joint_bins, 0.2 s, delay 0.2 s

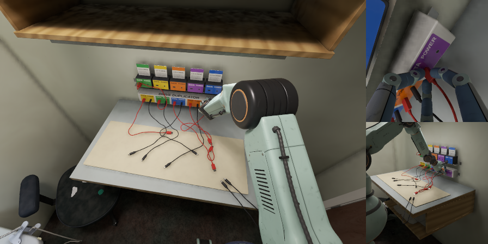R joints -17 51 87 -129 17 -40, 719 172 918, 76 1 -65, -65 -1 -76, 12, tips 0 -13 146, 13 8 147, -12 7 147. Torso joints 306. Base. Head 8 50. Camera 44 221 1555, 64 9 -76, 14 -99 0

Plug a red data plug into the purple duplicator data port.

128 128 126 140 126 115 42 128 128 128 128 128 128 128 128 128 128 128 128 128 128 128
